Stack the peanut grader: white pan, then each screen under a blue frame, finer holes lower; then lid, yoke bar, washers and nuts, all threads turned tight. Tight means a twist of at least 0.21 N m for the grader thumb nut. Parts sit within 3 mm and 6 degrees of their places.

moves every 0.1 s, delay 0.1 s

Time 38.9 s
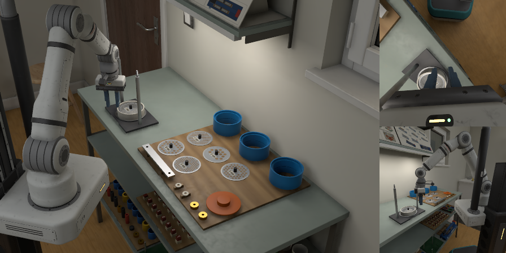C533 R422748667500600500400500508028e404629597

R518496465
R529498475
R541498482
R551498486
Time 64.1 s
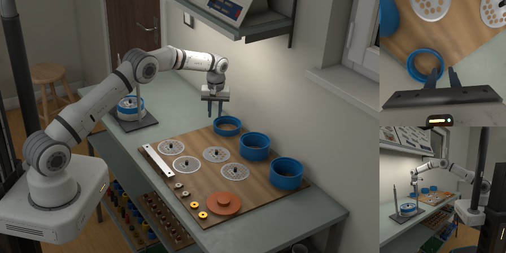C533 R525757665499600500400500508028e458671606

hold
hold
R500513501
R500526500
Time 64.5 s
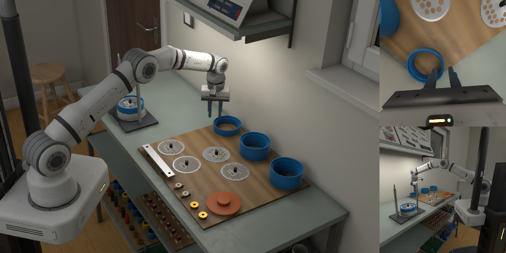C533 R525757665500600500400500508028e458671606

R500531500
R501523500
R500512500
hold
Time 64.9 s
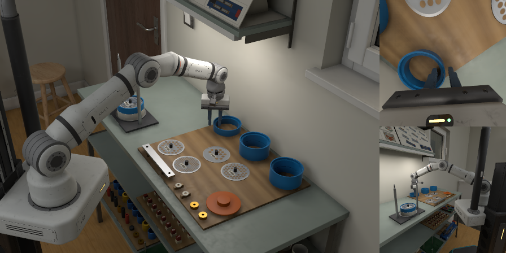C533 R525768665500600500400500508028e460676607

hold
R500500500500500500472
hold
R500500500
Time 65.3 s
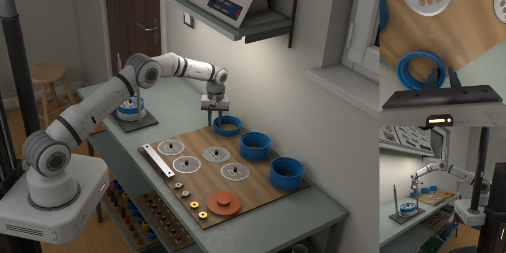C533 R525768665500600500400500508026e460676607

hold
hold
hold
R499498500
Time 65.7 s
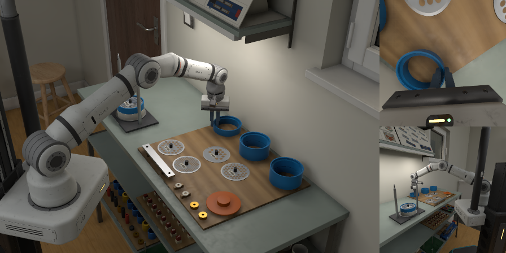C533 R525768665500600500400500508009e460676607

R499492500
R500484500
R500481500
R500482499
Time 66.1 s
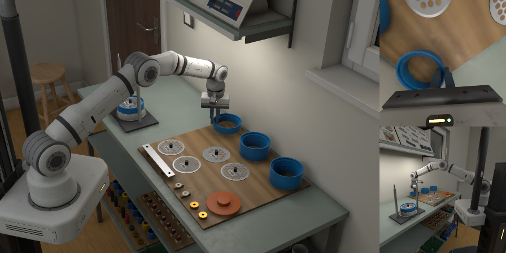C533 R525764665500600500400500508009e459674607

R500489500
R500495500
hold
hold
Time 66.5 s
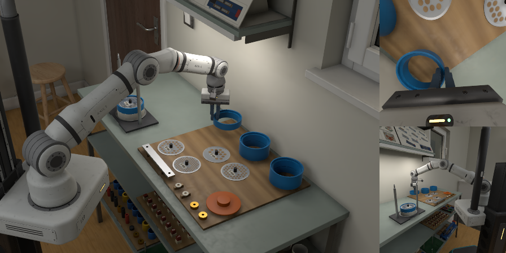C533 R525761665500600500400500508009e459672606

hold
R486496497
R470491494
R453487491
R445488490
